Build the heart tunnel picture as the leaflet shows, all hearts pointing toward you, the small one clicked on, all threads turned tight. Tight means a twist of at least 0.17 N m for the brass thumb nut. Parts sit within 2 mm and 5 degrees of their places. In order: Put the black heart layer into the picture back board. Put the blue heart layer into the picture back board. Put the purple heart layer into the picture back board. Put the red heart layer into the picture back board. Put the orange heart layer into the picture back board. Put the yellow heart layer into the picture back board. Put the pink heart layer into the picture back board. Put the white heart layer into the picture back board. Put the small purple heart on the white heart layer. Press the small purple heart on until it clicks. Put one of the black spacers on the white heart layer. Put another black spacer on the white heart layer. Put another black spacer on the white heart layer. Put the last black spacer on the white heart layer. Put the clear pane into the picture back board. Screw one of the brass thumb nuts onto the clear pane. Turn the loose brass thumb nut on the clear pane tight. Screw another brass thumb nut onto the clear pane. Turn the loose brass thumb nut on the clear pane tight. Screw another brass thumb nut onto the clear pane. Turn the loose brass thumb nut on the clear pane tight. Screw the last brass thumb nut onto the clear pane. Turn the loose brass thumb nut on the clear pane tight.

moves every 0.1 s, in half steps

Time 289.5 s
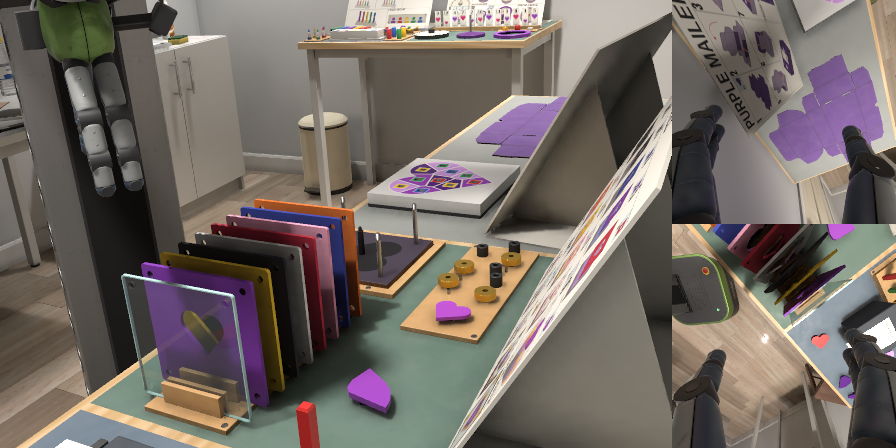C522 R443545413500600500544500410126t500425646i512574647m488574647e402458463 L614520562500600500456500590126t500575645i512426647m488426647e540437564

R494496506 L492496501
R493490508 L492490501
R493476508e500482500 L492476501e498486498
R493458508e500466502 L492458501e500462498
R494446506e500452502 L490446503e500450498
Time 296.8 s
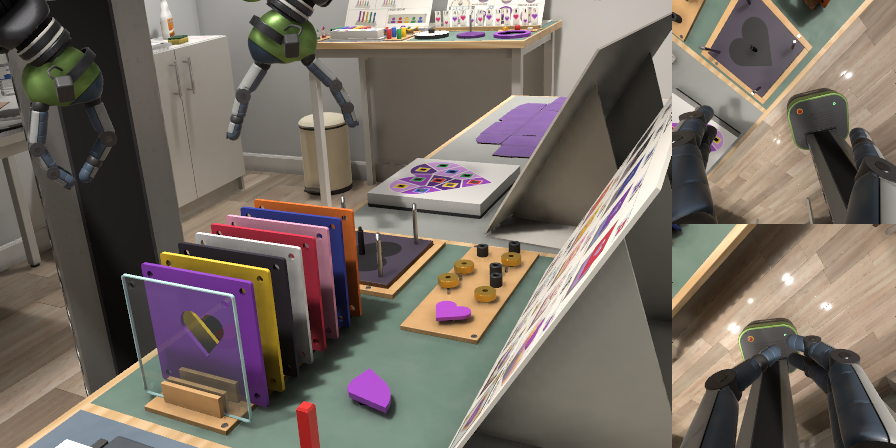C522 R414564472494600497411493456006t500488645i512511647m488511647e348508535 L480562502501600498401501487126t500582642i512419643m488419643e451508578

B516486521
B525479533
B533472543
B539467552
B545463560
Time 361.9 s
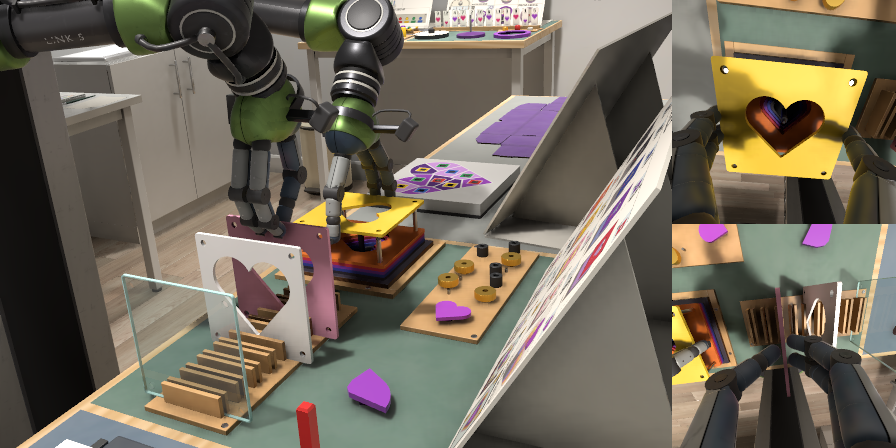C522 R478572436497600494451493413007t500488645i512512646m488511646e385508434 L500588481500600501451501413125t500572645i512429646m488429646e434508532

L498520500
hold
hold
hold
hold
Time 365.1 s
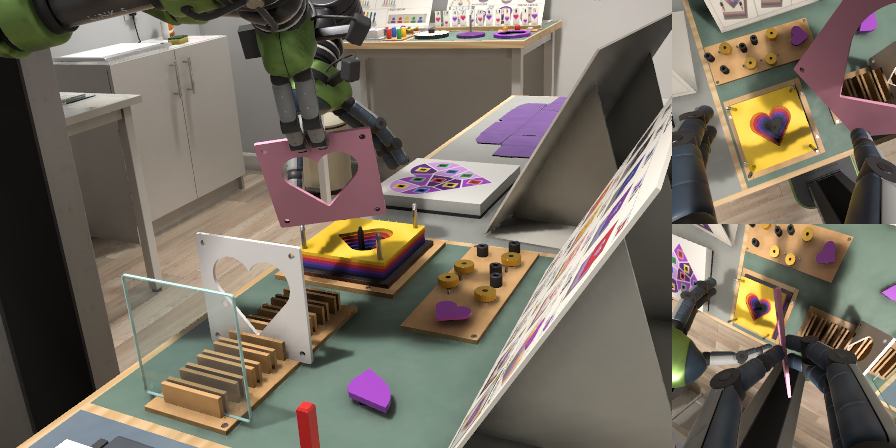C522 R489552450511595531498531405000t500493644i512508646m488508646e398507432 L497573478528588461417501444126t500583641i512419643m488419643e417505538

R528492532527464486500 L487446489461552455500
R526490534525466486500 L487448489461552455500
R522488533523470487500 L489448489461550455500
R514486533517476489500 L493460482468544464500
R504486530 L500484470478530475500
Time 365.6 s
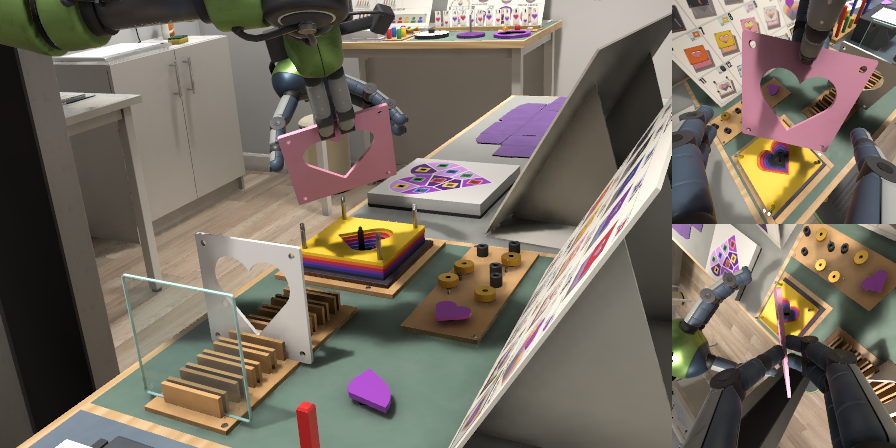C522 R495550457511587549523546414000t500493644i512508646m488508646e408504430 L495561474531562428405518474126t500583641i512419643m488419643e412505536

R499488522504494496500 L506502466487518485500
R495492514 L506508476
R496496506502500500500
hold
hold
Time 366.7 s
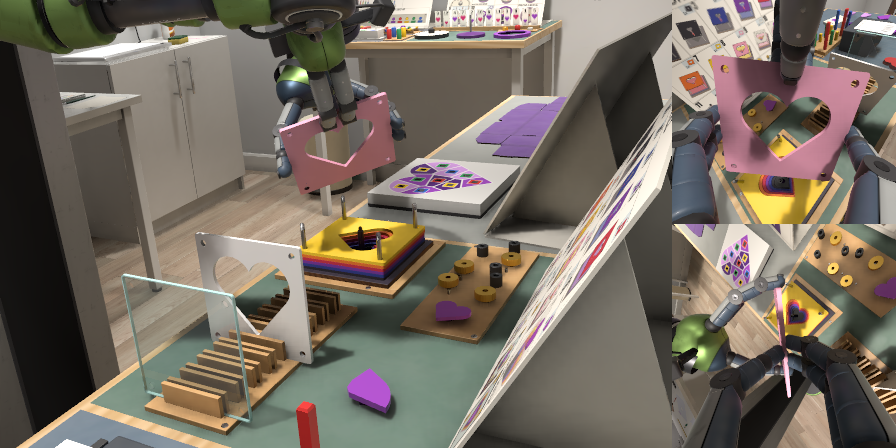C522 R495549460510585551526547416000t500493644i512508646m488508646e408504430 L496562470529556423405523481126t500574644i512428646m488428646e415505536

Lt500493503i500506502m500505502
Lt500480506i500515505m500515505
Rt500524486m500478487 Lt500467507i500525506m500525506
Lt500463506i500529506m500529506
Li500529505
hold
Rt500512494i500489495m500488495 Li500529505
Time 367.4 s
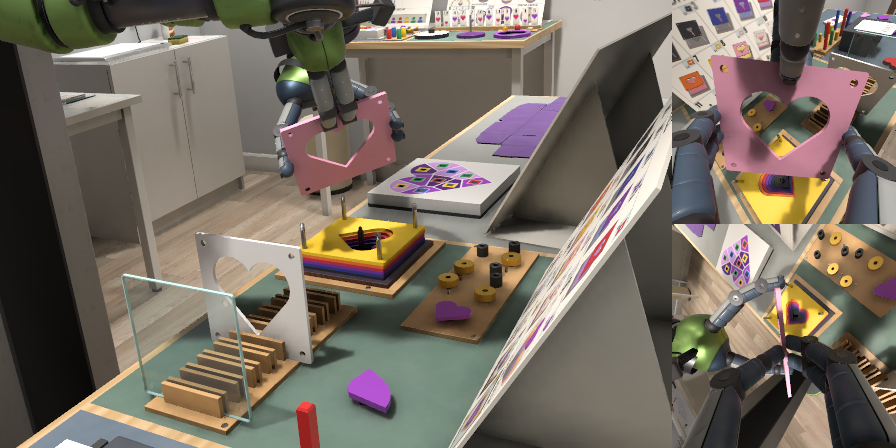C522 R495549460510585551526547416000t500493644i512508646m488508646e408504430 L496562470529556423405523481125t500572645i512429646m488429647e415505536

R498500500500500498500t500499500i500499500m500499500
Rt500499500i500501500m500501500
R498500500500502498500t500499500i500502500m500502500
R496492496 L497504510
R495480488500500502500 L494514530502498502500
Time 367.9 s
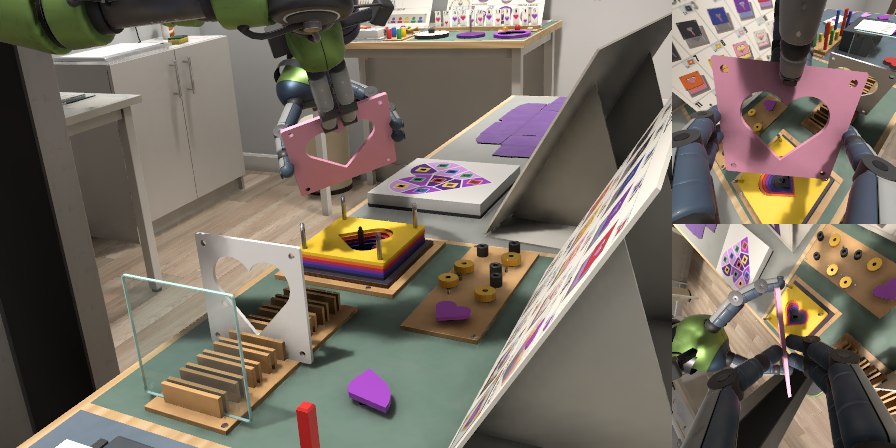C522 R495549460511585551526547416003t500490645i512510646m488510646e408504430 L496562470529556423405523481125t500572645i512429646m488429647e415505536

R488472473494504504500 L495522540507488510500
R477476456487516509500 L498528534519474521500
R461492445479528513500t500499500 L503528520530460532500
R452510437473538516500t500498500i500501500m500501500 L503528512536454538500
R450522437469542518500 L505526508537450540500
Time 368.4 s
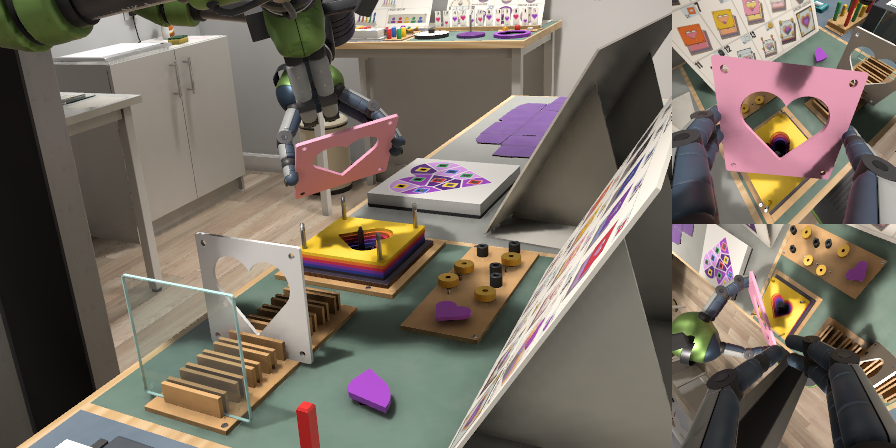C522 R490546451512590541512540409003t500490645i512510646m488510646e401506430 L497568476532571437407512465125t500572645i512429646m488429647e413505536

R450530437467544520500t500498501 L505528508537450540500
R450532437467544520500 L507528508537450540500
R450532437467544518500 L507528508535452540500
R450532437467544518500 L509528509535452540500
R450532439467544518500i500501501 L510528507537450540500
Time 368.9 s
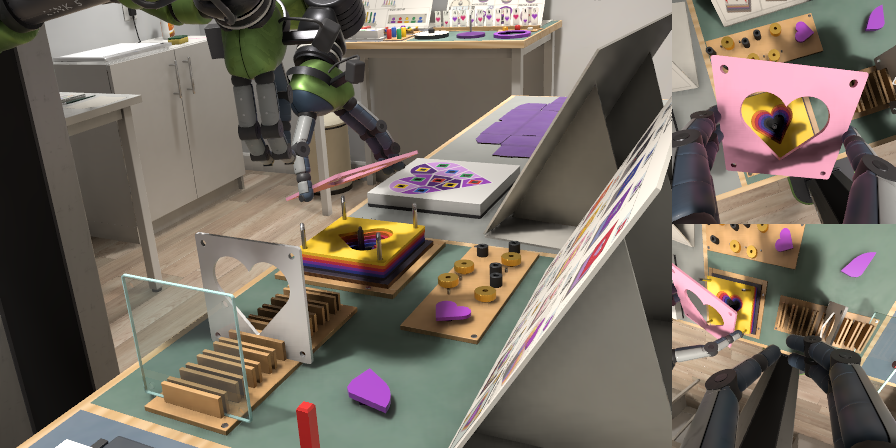C522 R480553437507599515477517404006t500488646i512511646m488511646e388508433 L498575479524592470424499435125t500572645i512429646m488429647e419506537

R452536441467544518500 L508530507537450540500
R456542443469542518500 L508530507537450540500
R465544456475532514500 L508532507532458534500
R478544473485520509500 L506536506522470525500
R489536489 L504532504513482515500
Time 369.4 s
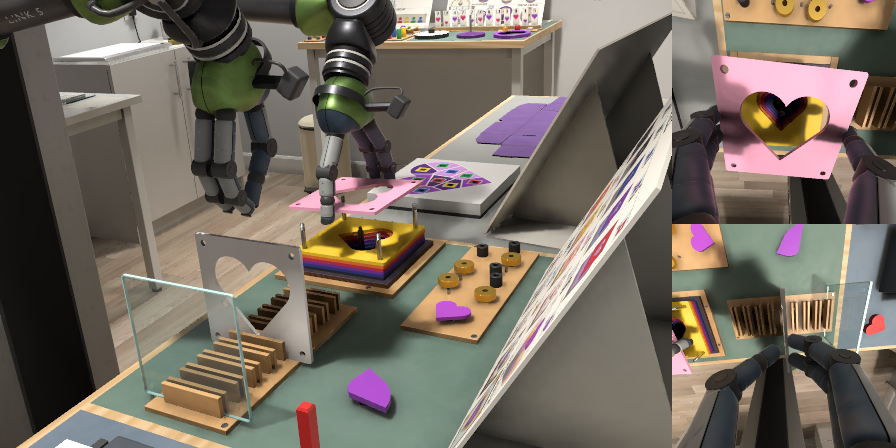C522 R471562425497600495452494413007t500488646i512512647m488511646e381508435 L500582481503600499448501414125t500572645i512429646m488429647e431508533

hold
R498508500498500500500
L498500502
L498498502500500500500
hold
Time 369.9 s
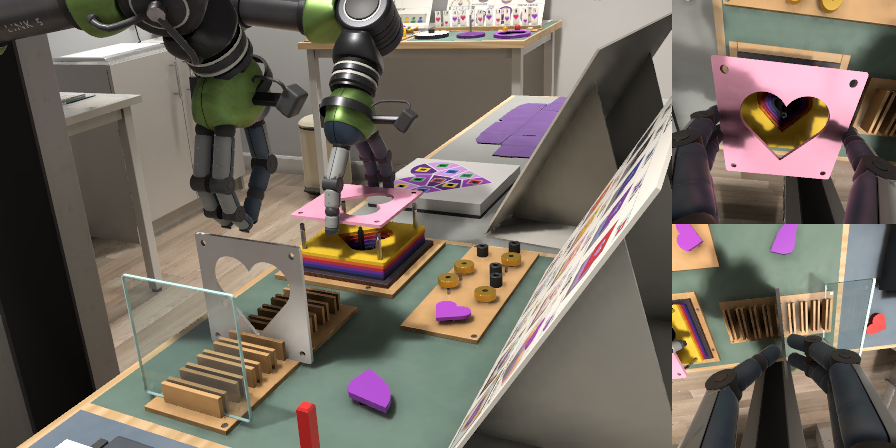C522 R471564425496600494451493413007t500488646i512512647m488511646e381508435 L500585481500600502452502412125t500572645i512429646m488429647e433508532

R498502500 L498500500
R498514500 L500512500
R498528500500500498500 L498522500
R498538500 L498532500
R496538500 L498532500
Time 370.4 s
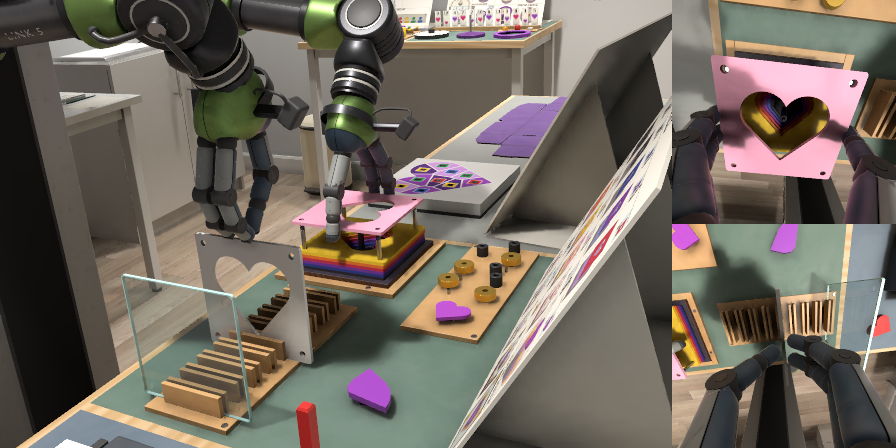C522 R471568425497600494451493413007t500488646i512512647m488511646e381508435 L500588481500600502452502412125t500572645i512429646m488429647e434508532

R498526500 L498524500
hold
hold
R498500502
hold
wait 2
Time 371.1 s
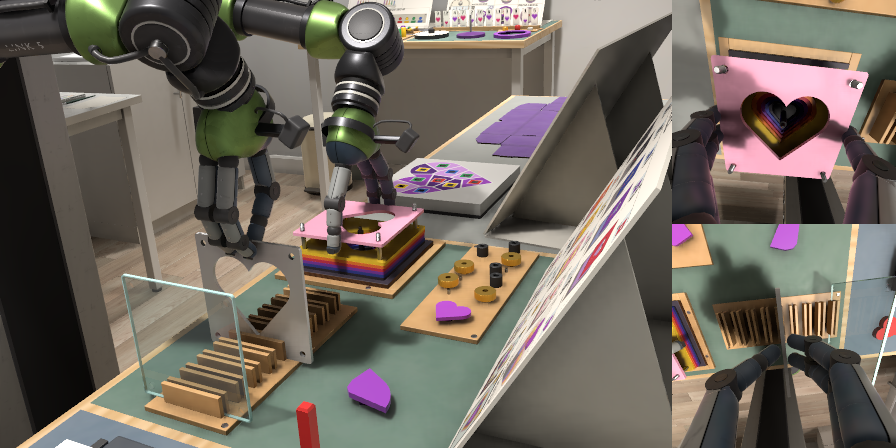C522 R471572425497600494451493413007t500488646i512512647m488511646e381508435 L500591481500600502452502412125t500572645i512429646m488429647e435508531

Rt500505500i500495500m500497501 L498510502
Ri500494500m500496501 L498520502
Rt500506500i500494500m500495500 L500526502
Rt500502499i500498499m500498499 L500526500
Rt500512494i500490495m500491495 L500518500
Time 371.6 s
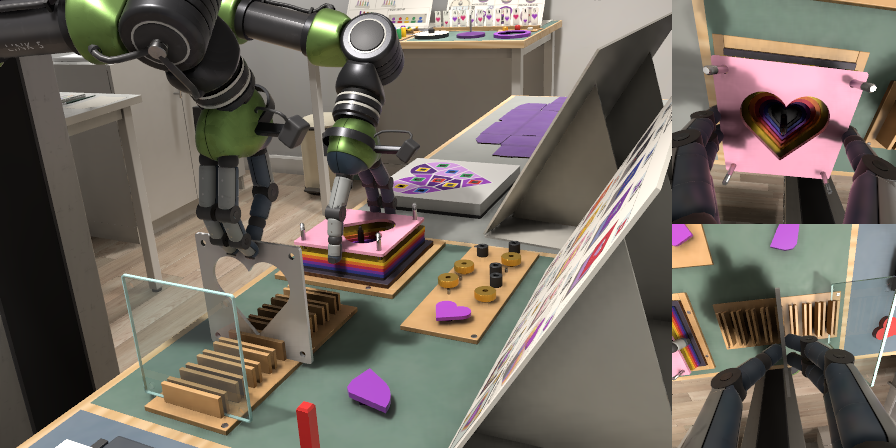C522 R471572425497600494451493413001t500491646i512509648m488509647e381508435 L500595481500600502452502412125t500572645i512429646m488429647e436508531

Rt500522487i500482491m500483491
Rt500528482i500477487m500478488
Rt500526483
hold
hold
R498488500m500478488 L498500502502500502500t500483505i500515504m500514504
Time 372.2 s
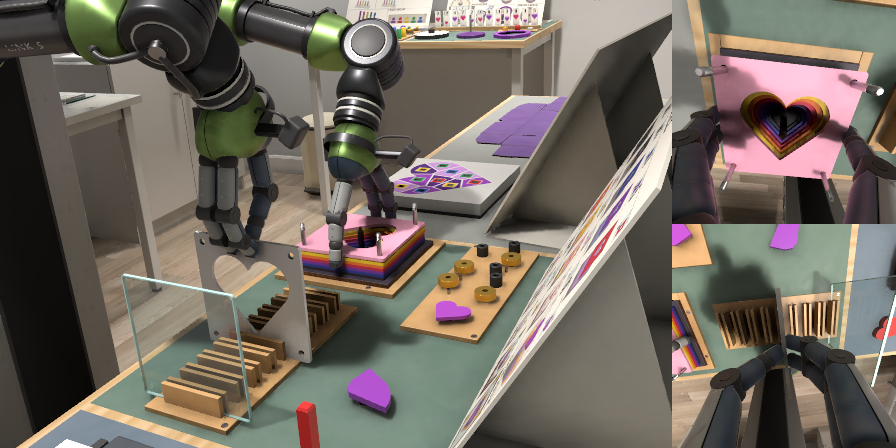C522 R471572425497600494451493413000t500493644i512508647m488508646e381508435 L500596481500600502452502412125t500571645i512429646m488429647e437508531

R498476500 Lt500499500i500500501m500500501
R498456500 L498500500t500501500i500499500m500499500
R500440502 L498500500502500502500t500502500i500498500m500498500
R501424508502496498500 L498500500500500500500t500503500i500498499m500498499
R507420516506490496500 L498494500t500507497i500493497m500493496
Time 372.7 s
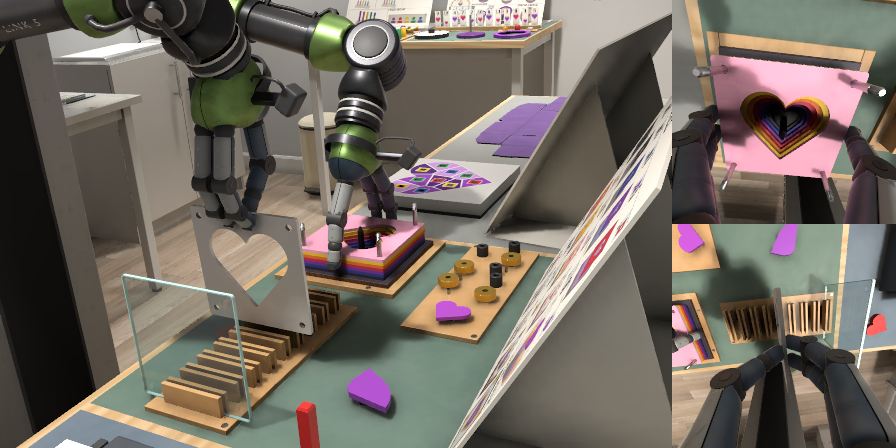C522 R471563425497600494451494413000t500493644i512508647m488508646e380508435 L500596481498600503452502412126t500575645i512426646m488425646e438508530

R518438529514482493500 L498474500498500498500t500508496i500493496m500493496
R529462540521472489500 L498450500496502496500t500505497i500495497m500495497
R537480546525468488500 L494430498489514485500t500502499i500498499m500498499
R539488551525466486500 L490422495478528475500
R539490553527464484500 L486426493470542466500
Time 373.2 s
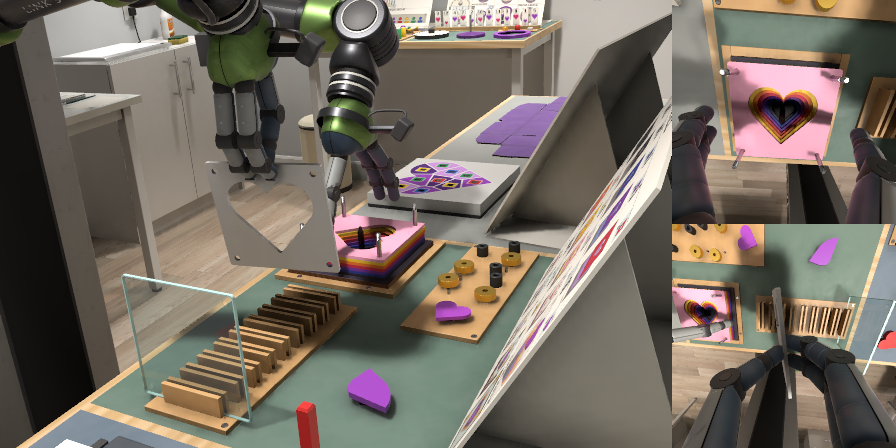C522 R477554433504600508468509406000t500493644i512508647m488508646e386508433 L500586480505600497446500416126t500582641i512419643m488419642e431508533

R537490552527464484500 L485434491464548462500
R539490553527464484500 L483442491463552458500
R539490553527464484500 L485446491461552457500
R541490553527464484500 L485448491461552457500
R539492553527464486500 L487448489461552457500
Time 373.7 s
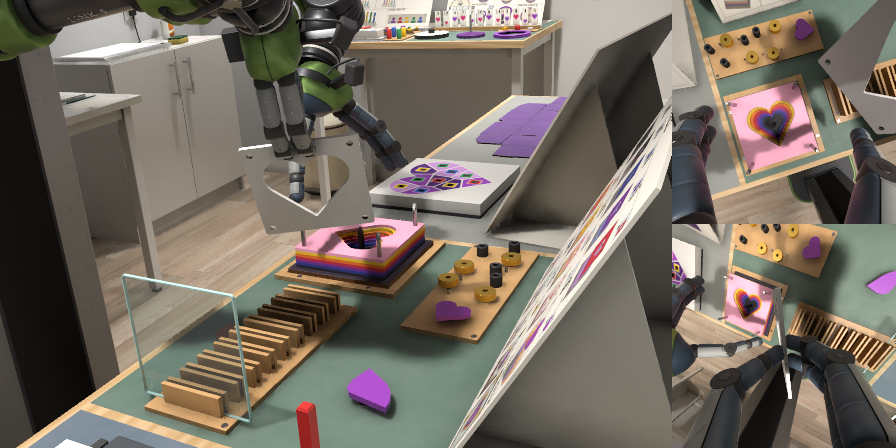C522 R486552445511595529496529405000t500493644i512508647m488508646e395507431 L498574478527590465420501441126t500582641i512419643m488419642e418506538

R539492553527466486500 L487448489461552457500
R539492551525466486500 L489448489461552457500
R535490550523468485500 L489448489461550457500
R527488548521472487500t500525485i500477487 L491452487463548458500
R515486541515482491500 L496472476472538468500
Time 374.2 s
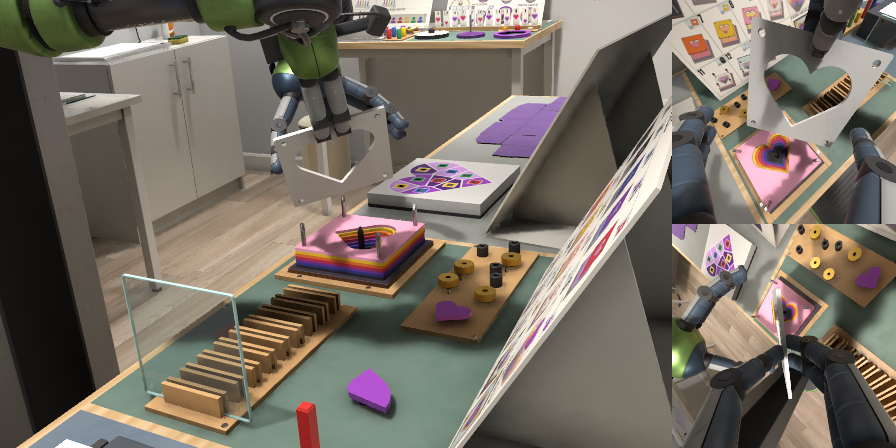C522 R494550456511587548522545413000t500493644i512508647m488508646e407504430 L496562475532565431405516472126t500582641i512419643m488419642e412504536

R504486530 L502496466481526479500
R497488520 L506506468
L503506482
hold
R498498500 L498500500
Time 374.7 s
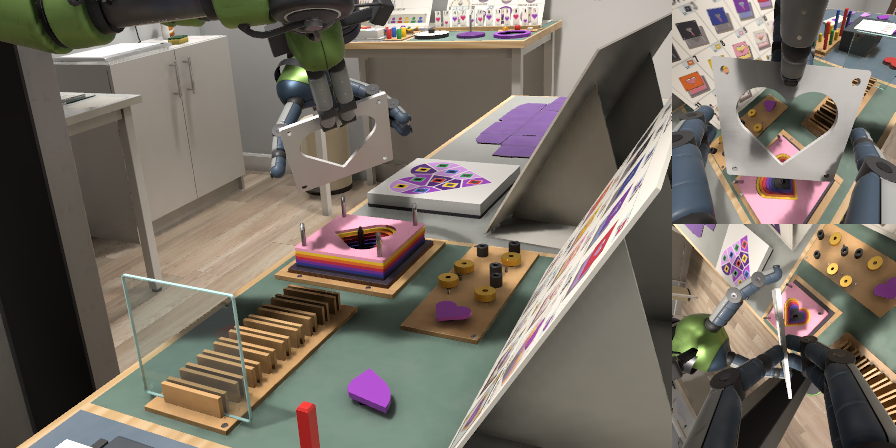C522 R495549460511585551526547416000t500493644i512508646m488508646e408504430 L496562470529556423405523481126t500582641i512419643m488419642e415505536

hold
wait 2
L498498502500498500500t500495502i500504502m500503502
L496496502502496498500t500487504i500512504m500511504
Lt500489504m500511504
Lt500491502i500509502m500509502
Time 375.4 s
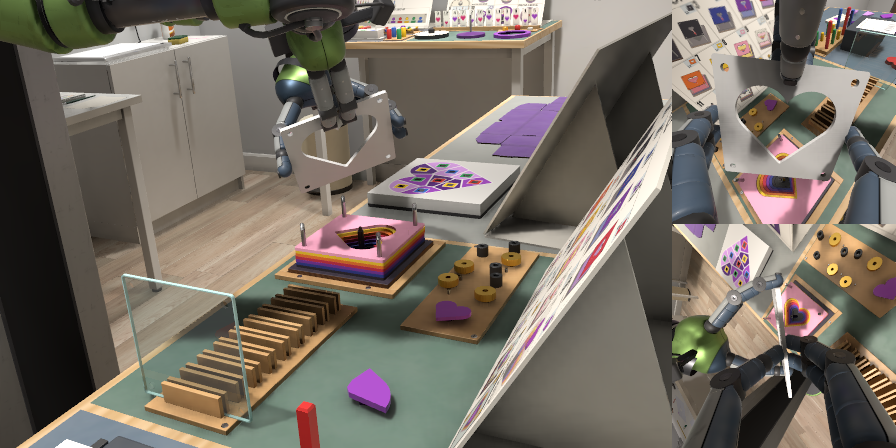C522 R495549460511585551526547416000t500493644i512507646m488508646e408504430 L496562470531557424405523479126t500574644i512427646m488427645e414505536

L496498500500500500500t500496501i500503501m500503501
Lt500484505i500512504m500511504
Lt500471506i500522505m500522505
Lt500462505i500530506m500530506
hold
Li500530505
Rt500513494i500488495m500488495
Rt500500501i500499500m500499500 Li500531505
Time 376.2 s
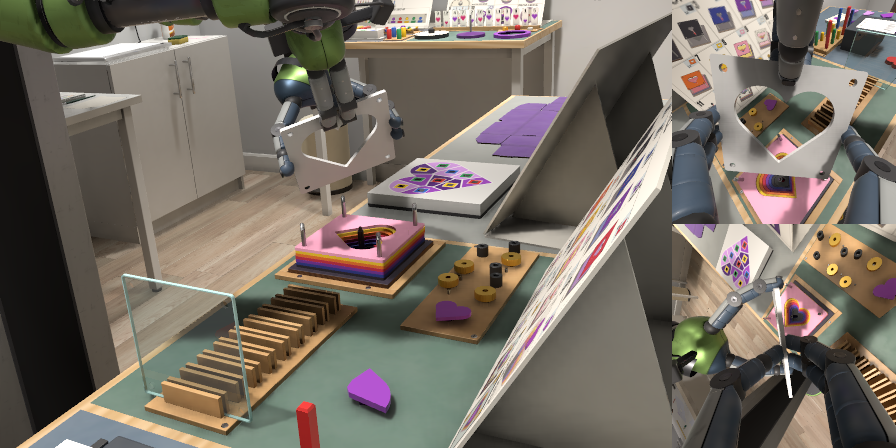C522 R495548460511585551526547416000t500493645i512508647m488508646e408504430 L496562470530557424405523480125t500570645i512428646m488428646e414505536

R496500500500500498500t500499500i500501500m500501500
Rt500498499i500502499m500502499
R496492496i500501499 L497504510
R495478486500500502500i500501500m500501500 L494512530502496502500
R482472465496506506500 L495522540509488511500
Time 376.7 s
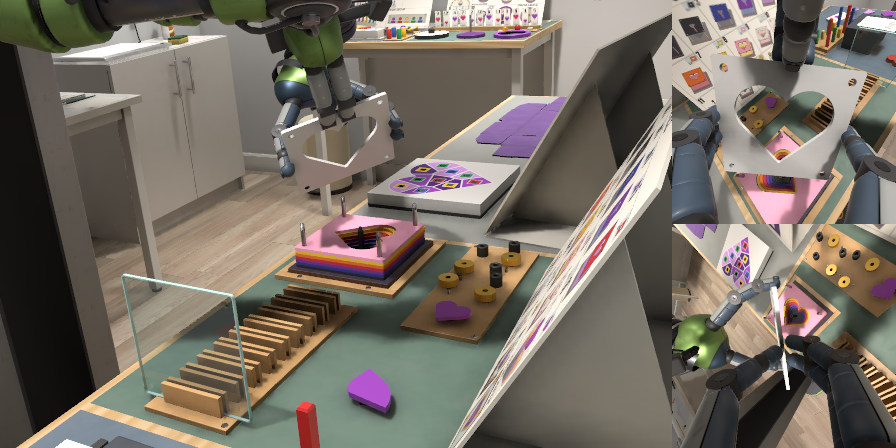C522 R495547459511585551526547416003t500490644i512510646m488511646e408504430 L496563472531557424405523479125t500570645i512429646m488428646e414505536

R464478436487516509500 L498528534519474523500
R444494412479528513500t500499501i500501500 L503530522528462532500
R430512397473538516500t500498501 L503530512534454538500
R425524393469542518500t500498501 L505528508535450540500
R423530391467544518500 L506528506535450540500
